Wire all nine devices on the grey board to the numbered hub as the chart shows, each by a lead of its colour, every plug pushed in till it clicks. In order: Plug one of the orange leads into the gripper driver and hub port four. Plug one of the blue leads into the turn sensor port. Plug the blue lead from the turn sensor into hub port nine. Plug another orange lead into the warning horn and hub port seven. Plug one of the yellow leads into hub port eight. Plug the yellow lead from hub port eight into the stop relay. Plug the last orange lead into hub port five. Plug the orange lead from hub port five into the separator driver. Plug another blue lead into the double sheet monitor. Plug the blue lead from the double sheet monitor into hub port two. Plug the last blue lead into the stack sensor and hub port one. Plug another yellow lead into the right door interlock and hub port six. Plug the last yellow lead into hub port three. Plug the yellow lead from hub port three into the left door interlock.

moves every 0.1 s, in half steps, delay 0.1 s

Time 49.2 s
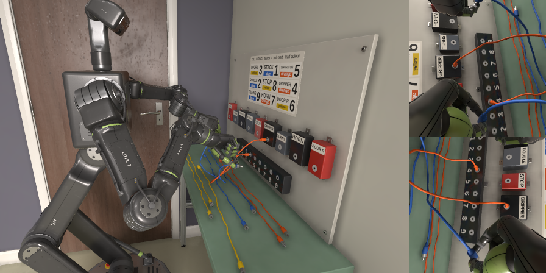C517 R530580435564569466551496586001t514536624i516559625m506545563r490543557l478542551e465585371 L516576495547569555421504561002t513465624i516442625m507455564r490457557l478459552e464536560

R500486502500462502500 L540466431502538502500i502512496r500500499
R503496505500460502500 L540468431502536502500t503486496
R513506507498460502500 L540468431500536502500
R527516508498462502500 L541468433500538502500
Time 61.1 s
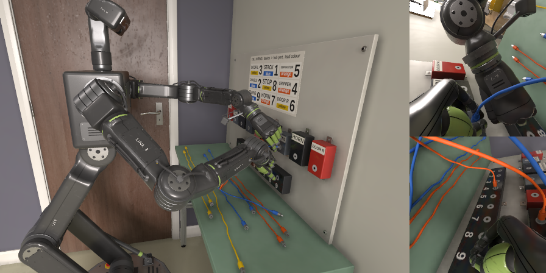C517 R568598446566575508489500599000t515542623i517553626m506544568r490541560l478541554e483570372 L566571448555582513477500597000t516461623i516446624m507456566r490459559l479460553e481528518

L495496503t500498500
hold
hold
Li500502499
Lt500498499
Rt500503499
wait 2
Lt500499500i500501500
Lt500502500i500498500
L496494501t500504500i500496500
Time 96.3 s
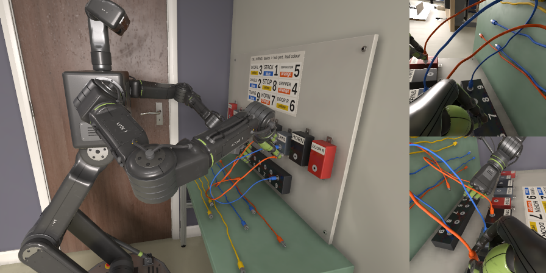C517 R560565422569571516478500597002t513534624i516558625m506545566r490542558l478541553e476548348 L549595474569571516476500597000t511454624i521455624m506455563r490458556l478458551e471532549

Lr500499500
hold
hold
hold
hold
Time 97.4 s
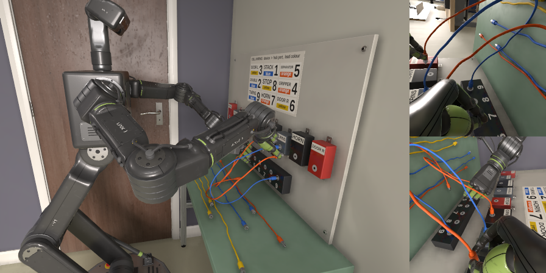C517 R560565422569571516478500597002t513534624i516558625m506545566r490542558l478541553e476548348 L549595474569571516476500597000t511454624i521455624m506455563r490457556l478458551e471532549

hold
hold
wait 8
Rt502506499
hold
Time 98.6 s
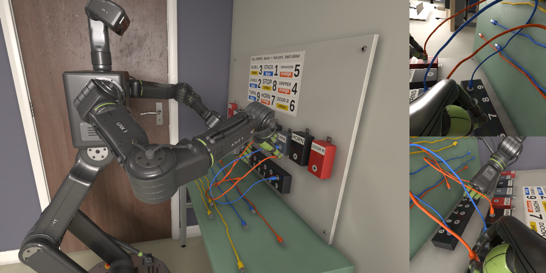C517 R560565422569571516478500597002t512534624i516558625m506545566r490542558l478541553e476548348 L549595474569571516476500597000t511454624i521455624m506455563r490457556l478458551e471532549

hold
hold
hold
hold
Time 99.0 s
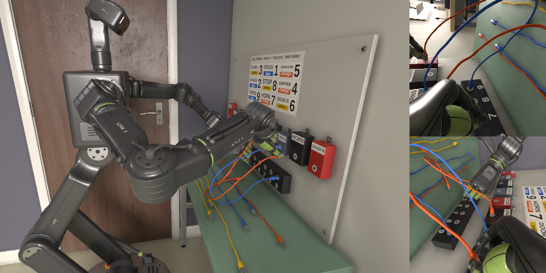C517 R560565422569571516478500597002t513534624i516558625m506545566r490542558l478541553e476548348 L549595474569571516476500597000t511454624i521455624m506455563r490457556l478458551e471532549

hold
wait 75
L486508517498500500500t505490497i498508496m500500501
L476520534496500499500t505501499i497499499m500500503r500500503l501502503
L469540547493498496500t505513501i497487502m500503507r500504506l501502506
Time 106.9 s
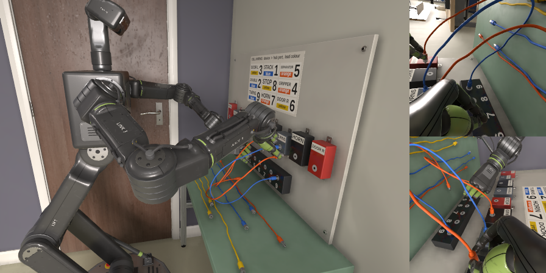C517 R560565422569571516478499597002t513534624i516558625m506545566r490542558l478541553e476548348 L547597476569571516476501597000t509454624i520455624m506455564r490457556l478458551e471532551

L467552550489496495500t507514501i498481503m500502509r500503508l501502507
L469564547488496497500t507515501i498482502m500501508
L480562537493498496500t502509500i497490500r500499503l500501503
L487550522r500500502
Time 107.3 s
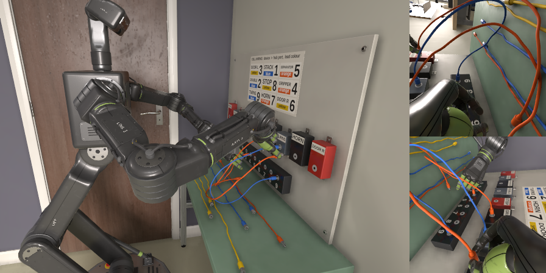C517 R560565422569570516478500597002t513534624i516558625m506545566r490542558l478541553e477548348 L541608486570571512474509596007t515469624i517437626m506457573r490460564l479460558e461546560

L491536514
L494518507
hold
hold
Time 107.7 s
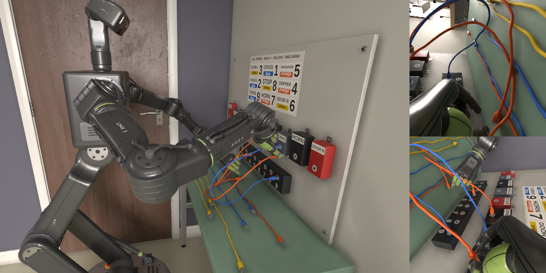C517 R560565422569571516478499597002t513534624i516558625m506545566r490542558l478541553e476548348 L540615488570570512474509596011t515472624i515435625m506457574r490460566l478461559e457553561

hold
hold
hold
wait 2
L497508503
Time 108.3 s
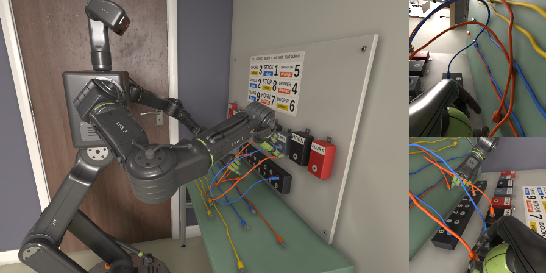C517 R560565422569571516478500597002t513534624i516558625m506545566r490542558l478541553e476548348 L540615488570570512474509596011t515472624i515435625m506457574r490460566l478461559e457553561

L497518505498500502500
L497528505
L497530503
L498524502
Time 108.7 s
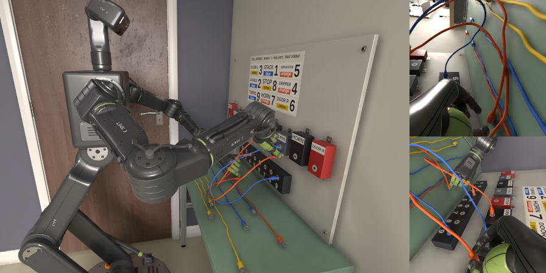C517 R560565422569571516478500597002t513534624i516558625m506545566r490542558l478541553e477548348 L540619489570571511474510596011t515472624i515435625m506457574r490460566l478461559e456556561

L498514502
L498506502
hold
hold
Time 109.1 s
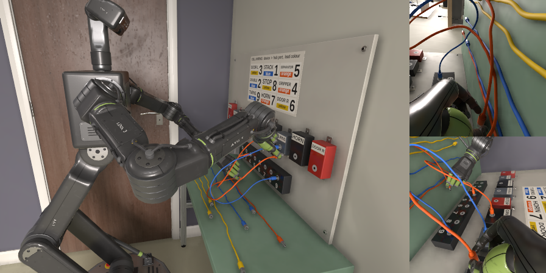C517 R560565422569570516478500597002t513534624i516558625m506545566r490542558l478541553e477548348 L540623489570571511474510596011t513471624i515435625m506457574r490460566l478461559e455559560

Lt502501501
Lt503501501
hold
hold
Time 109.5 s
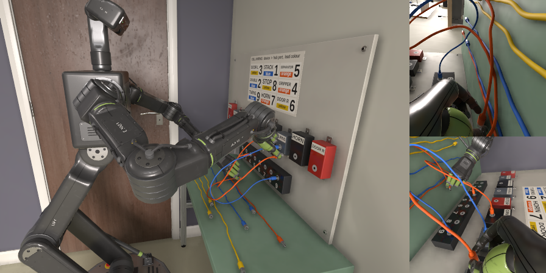C517 R560565422569571516478500597002t513534624i516558625m506545566r490542558l478541553e477548348 L540622489570571511474510596011t513471624i515435625m506457574r490460566l478461559e455559560

Lt503495500i501505500
Lt502494500
Lt502494500i501505500
L498502502t502494500i500505500
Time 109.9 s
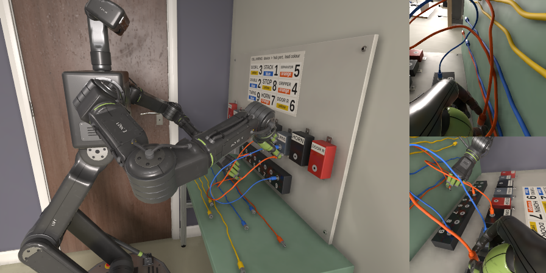C517 R560565422569570516478500597002t513534624i516558625m506545566r490542558l478541553e477548348 L540622489570571512474510596007t513469625i516438625m506457574r490460566l478461559e455559560

Lt502494500i500505500
Lt502497499i500501499
Lt503491498i501507498m500500499
Lt503486496i502513496m500500497r500500497l501500498
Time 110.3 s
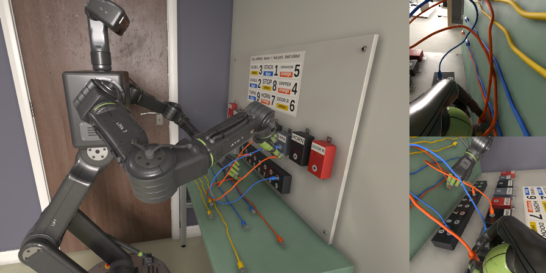C517 R560565422569570516478500597002t513534624i516558625m506545566r490542558l478541553e477548348 L540623489570571512474510596002t513466625i516441626m506457574r490460566l478461559e455559560

Lt503483495i502516495
Lm500500497r500500497l501499497
Lm500500497r500500497l501499497
Lm500500497
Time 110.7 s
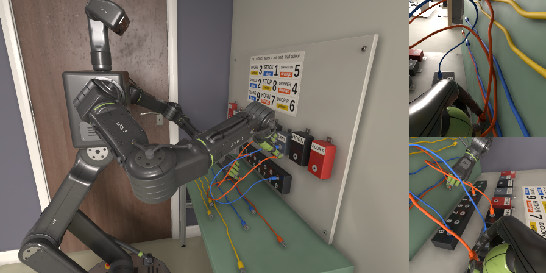C517 R560565422569571516478500597002t513534624i516558625m506545566r490542558l478541553e477548348 L540623489570571511474510596000t512465625i516442626m507457571r490460563l479461557e455559560

Lm500500497r500500497l500500498
hold
L498498502m500500497r500499497l500500498
L498494502
L496488501t503486496i502513496m500500497r500499498l500499498
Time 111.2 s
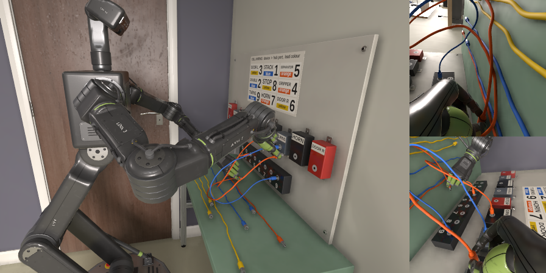C517 R560565422569571516478500597002t513534624i516558625m506545566r490542558l478541553e477548348 L540623489570571511474510596001t513465625i516442626m507456567r490460559l479460553e455559560

L494478501t503490497i501509497m500500497r500499498
R502498502 L495464495t503492498i501508498m500499498r500498499l500499499
R505500503 L500450490m500499500r500499500l500499500
R509500506 L507432479504500501500t502491498m500500501r500499501
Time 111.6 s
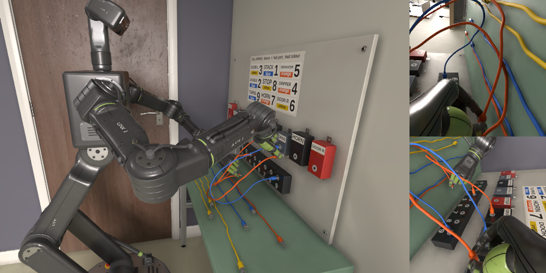C517 R561565422569570516478500597002t513534624i516558625m506545566r490542558l478541553e477549349 L539617488570571511474510596001t514465625i516441626m507456564r490458557l478459552e456556561

R511500506 L513418468508502502500m500500502l501500501
R511502506 L523416452510504502500t502490497e559408466
R511502505498498500500 L531428443511504505500t502491497r500500501e561410448
R509500504 L544454440509502504500e556440430
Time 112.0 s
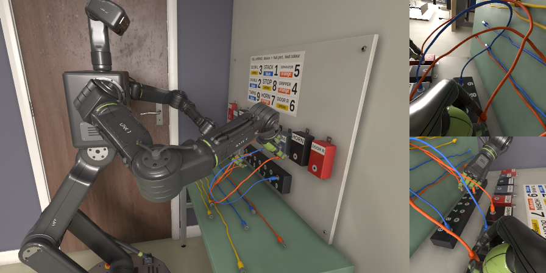C517 R563566423569571516477500597002t513534624i516558625m506545566r490542558l478541553e479549351 L544601480569571514476504597001t514465625i516441626m507456566r490458558l479459553e464542558

R507498504 L551488446e545472426
R505500505 L542506458502500500500i502509497
R503498505 L531508472t502489497i502511496m500500499r499500499
L516504485t502490498i502509497l500500499
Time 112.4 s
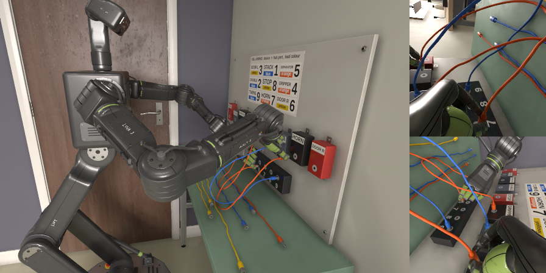C517 R566567424569571516477500597002t513534624i516558625m506545566r490542558l478541553e480550353 L553599469568571517476500597001t514465625i516441626m507456566r490458558l479459553e474533543

Lt502491498
R498496502 Li501508498l500500501
Lm500500501r500500501l500500501
hold
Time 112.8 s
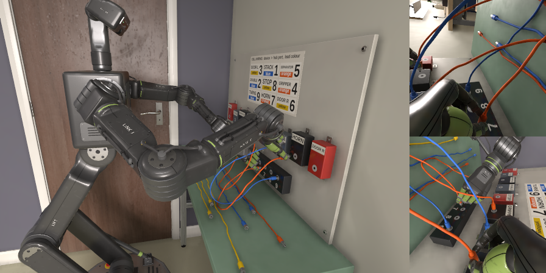C517 R566567424569571516477500597002t513534624i516558625m506545566r490542558l478541553e481550353 L555600468568571516477500597002t514465625i516441626m507456565r490458558l478459553e475534540

hold
hold
R495496503
hold
hold
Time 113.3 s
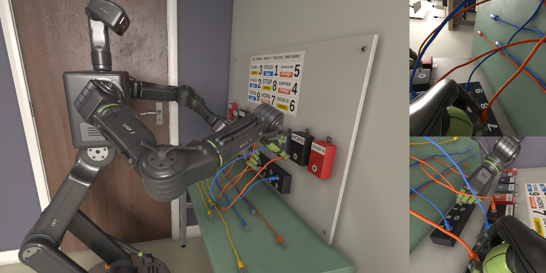C517 R566567424569571516477500597002t513534624i516558625m506545566r490542558l478541553e481550353 L555600468568571516477500597002t514465625i516441626m507455566r490458559l478459553e475534540

hold
R507496506498504508500
R517496508497508516500 L498498502
R518496510497508514500 L505498503500504502500
R515498507498506510500 L513496505499506506500
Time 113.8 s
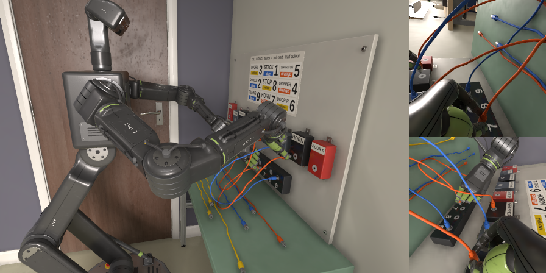C517 R568567424565575514479500598002t513534624i516558625m506545566r490542558l478541553e484549356 L555600468568571516477500597002t514465625i516441626m507455566r490458559l478459553e475534540

R509498504499504506500 L513492505499504506500
R505496503 L509494504
R503496503498500502500t500507498i501495499 L507496504500502500500
R503496503497500505500 L505496503
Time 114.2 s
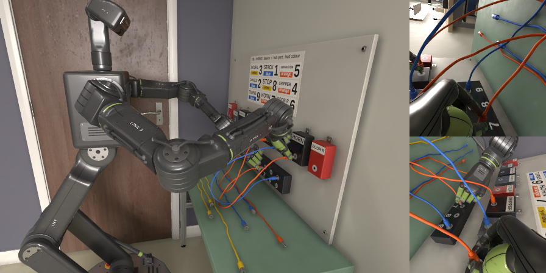C517 R570567425562578511482500598002t514534624i516558625m506545566r490542558l478541553e487549359 L558599469566574514479500598002t514465625i516441626m507455566r490458559l478459553e477528537

R503496503497500512500t500508498i501494498 L503498505500500502500
R503496503497500516500t500509497i501492497m500500499r500500499 L503498505
R503496503t500510497i501490497m500500498l500501499 L503498503t500490497i501510497
R502496502499500504500t500511497i501489497r499501498 Lt500489496i501511496m500500499r500500499l501500499
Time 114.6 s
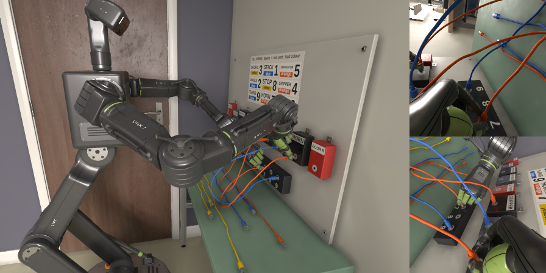C517 R571567425555583510482501598002t514535624i516558625m506545565r490542558l478541553e490547362 L559599469566574513480500598002t515465625i516441626m507455566r490458559l478459553e478526535

Rt500512496i502488496l500501499 Lt500487496i502513496m500500498r500499498
Rt500513496i502487495m500500499 Lt500486496i502514495l500499498
Ri502488495 Lt500485495i502515494m500500498
Lt500484495i502516494r500500499
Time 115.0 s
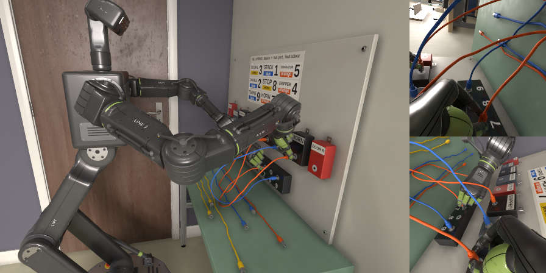C517 R571567425554584509482501598001t513535624i516557625m506545564r489543556l478542552e490547363 L559599469566574513480500598001t515465625i516442626m507455564r490457557l478459552e478526535

Rt501516495i502486495 L499498504t500481493i503518493
R503496505t503524490i504478490 L503498507t502473489i505526488
R507496506t502526489i504476489 L506496510t502471488i505528487
R515496505i505475488 L514498511
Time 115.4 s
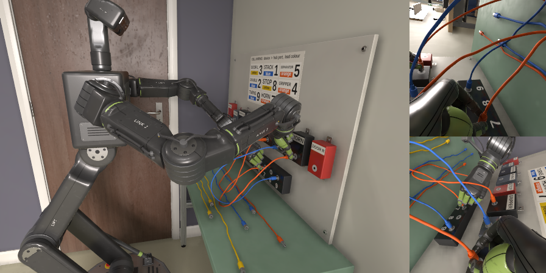C517 R571567425554584509482501598001t513535624i516558625m506545563r489543556l478542552e491547363 L559599469566574513480500598000t515464625i516442626m507455563r490457556l478458551e478525535

R521498507 L520498513i505528486
R521498507 L522498513
R519500506 L519498514
R516502503t505517493i503484492 L516500512
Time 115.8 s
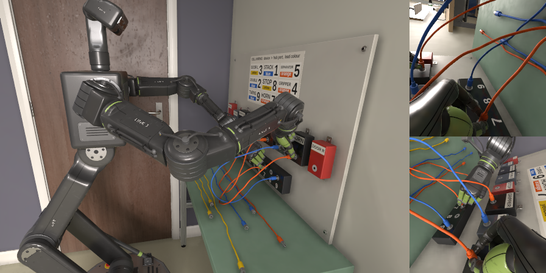C517 R573566426554584510482500598000t513542622i517551623m506545563r489543556l478542551e492546366 L561599470566574513481500598000t515464625i517443626m507455563r490457556l478458551e479522531

Rt505511496i502489495
Rt504506498i501494498m500500501r500499501l500499501
Rt503500500i499500500m500500503r500499502l500499502
Rm500499504r500499504l500498504
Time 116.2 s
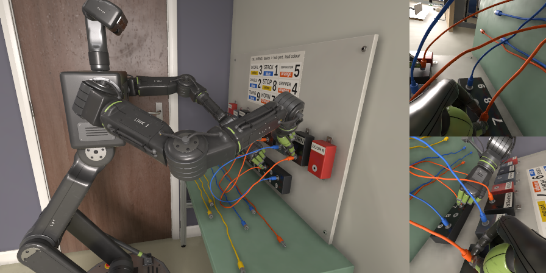C517 R574565426555583510481501598000t513542622i517551623m506545563r490543556l479542551e493546366 L561599470565575513481500598000t515464625i517443626m507455563r490457556l478458551e479522530

Ri500499500m500499504r500499504 Lt500471487i504527487
Rt503503499i501497499 Lt504482492i503518492
Rt503504499i501495498 Lt505486494i502515494
Rt503505499i501494498 L502508511t504497500i500503499m499501510r500502509l501503508
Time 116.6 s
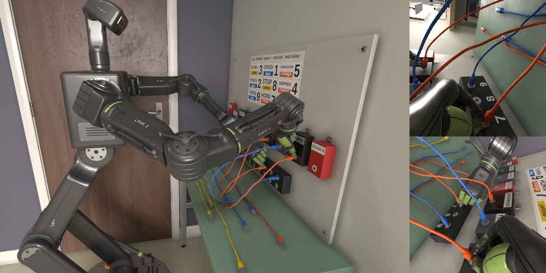C517 R574565426556582510481500598000t514541622i517552624m506544568r490541560l480539553e492547366 L563598470566574513481501598000t512456622i518448624m507455563r490457556l478458551e479521530

Rt502507499 Lt504487495i502513494m499501507r500502506l501502506
Rt502508498i501493497r500501500 Lt502500501i500501501m499500509r500502508l501502507
Rt502509497i501491497m500500499r500501499l499501501 Lt502501500i500499500m500500504
R509504504t503510496i502490496 L501508506t504490496i502510496m500500501r500500501l501500500
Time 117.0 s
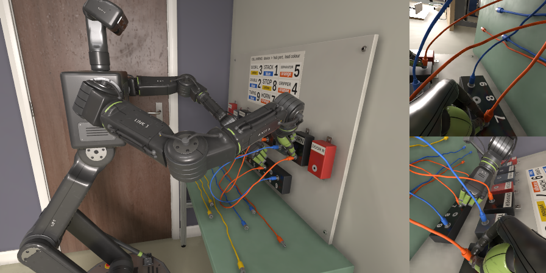C517 R574565426556582511481500598000t514542623i517552624m506544568r490541560l480539553e492547366 L563598470566574513480500598000t513457623i517447625m506457571r490460563l479460558e479521530

R503500505t503511496i502489496 L493510503t504478491i504520490m500500497r500500497l500500497
R497498503 L488508497t504477490i504522489m500500498r500500498l500500498
Rt503503498i500496498m500500502r499499502l499500502 Lt503489496i502512495
Rt502492501i498507501m500500505l499499505 Lt503507500i500497499m500500502r500500502l500500502
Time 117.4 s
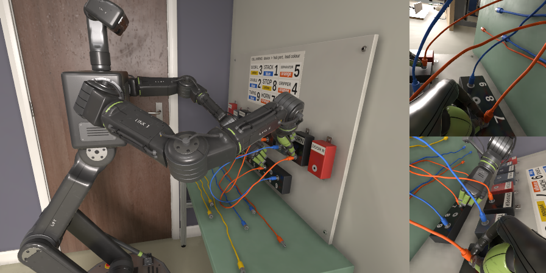C517 R574565426555583510482500598000t513542623i517552624m506544567r490542560l480540553e492546365 L562598470566574513480500598000t512455623i517447625m506456571r490460563l479461557e478523532

Rt502487502i498513502m500500506r500497504l499500504 Lt503516502i498488501m500500502
Rt501488502i498513502m500500505r500498504l499500504 Lm500500502r500500502
Rl499500503 L495502503t502512501i499490501l500500501
Rl499500504 Lt500505500m500500501
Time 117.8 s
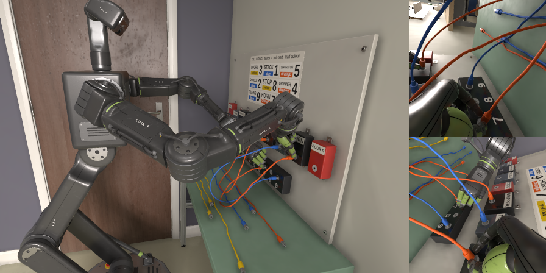C517 R573565426555583510482500598006t515531624i515562626m506544573r490539564l479539556e492546365 L562599470566574513480500598005t515468624i515438625m506456573r490460565l479461559e478524533

Rr500501501l499500504 Lt500501500i500498500
Rr500501501l499500504
Rr500501501l499501504
Rl498502504
hold
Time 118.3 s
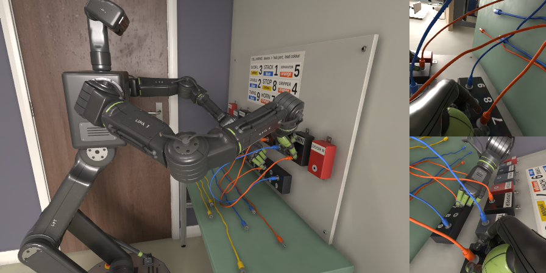C517 R573565426555583510482500598011t515528624i515565626m506544574r490540566l479538559e492546365 L562599470566574514480500598011t515472624i515434625m506456574r490460566l478461559e478524533

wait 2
Rl499501501
hold
L497498503
Rl499501501
hold
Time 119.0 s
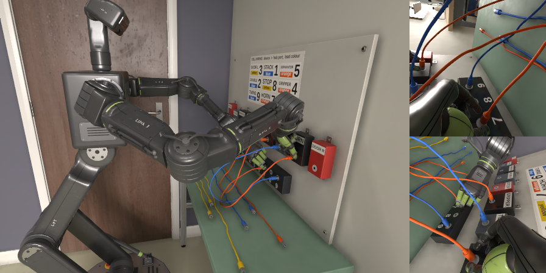C517 R573565426555583510482500598011t515528624i515565626m506544574r490540566l478539561e492546365 L561599470566574514480500598011t515472624i515434625m506456574r490460566l478461559e478524533

Rl499500500
hold
L496502501
Rl500500501 L494506499501498496500
Rl500500501 L492510498501496496500
Rl500501500 L494508501499496496500
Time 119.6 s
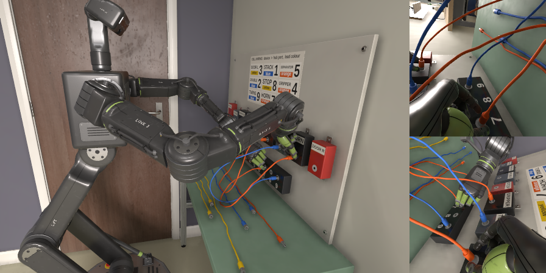C517 R573565426555583510482500598011t515528624i515565626m506544574r490540566l478539560e492546365 L561599470566573514480500598011t515472624i515434625m506456574r490460566l478461559e478526534

Rl499500500 L498504500499498496500
L498502502500498498500
hold
Lt500497500i500502500
